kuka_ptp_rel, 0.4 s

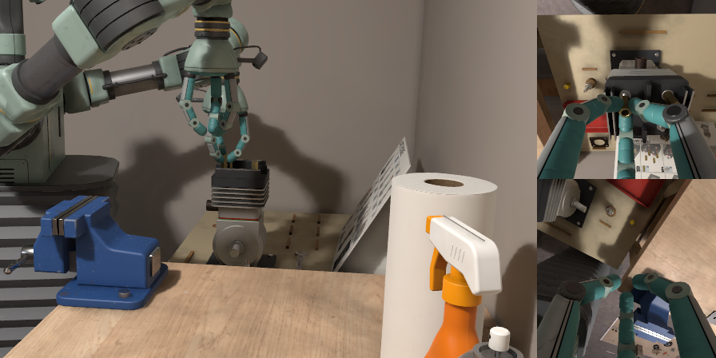R joints 130 45 -100 111 -98 120 -51, 399 -216 349, 0 0 -100, -25 -97 0, 16, tips 0 -16 147, 14 9 147, -14 8 146. L joints 101 13 -78 98 -124 129 146, 444 3 260, 1 1 -100, -26 97 0, 7, tips 0 10 145, 11 -6 145, -9 -6 145. Torso joints 294. Base. Camera 314 -1334 494, 16 97 -21, 99 -16 3

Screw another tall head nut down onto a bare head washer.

R: PTP_REL {A1 -0.05, A2 -0.02, A3 0.00, A4 0.01, A5 -0.01, A6 -0.04, A7 0.04}
R: GRIP(16.2)
L: PTP_REL {A1 -0.63, A2 -0.07, A3 0.11, A4 0.19, A5 -0.60, A6 0.04, A7 0.12}
L: GRIP(0.0)
